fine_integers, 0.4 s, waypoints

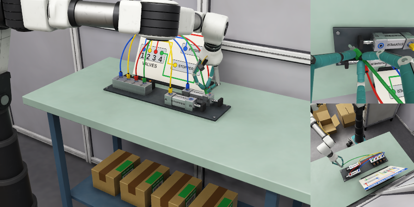R 547 -544 137, 33 22 -92, 47 80 36, 11, tips 0 -20 200, 8 1 199, -8 1 199. Base. Camera -763 -1052 759, 78 44 -44, 48 -88 -3
54678,-54391,13659,7899,27370,4539,1096,0,-1995,19950,787,131,19883,-757,147,19885,0,0,0

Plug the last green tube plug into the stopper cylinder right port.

56674,-49021,12853,9364,25181,8603,817,0,-1942,19938,-574,-96,19440,546,-43,19440,2,-6,0
